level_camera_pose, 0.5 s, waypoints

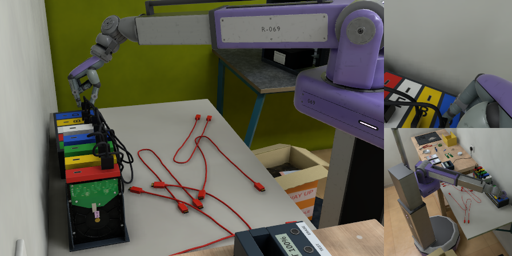R -299 487 1179, 12 93 -35, -97 4 -22, 2, tips 15 31 122, 16 63 122, 7 33 70, -8 28 65, -17 31 57. Base. Camera 604, 1 43 90, 100 -2 0
R425622545512593465403504478002t500500500i500500500m500500500r500500500l500500500 B500500500

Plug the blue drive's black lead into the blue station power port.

R424622546514585449404500473000t505534483i507466485r500500499l500500501
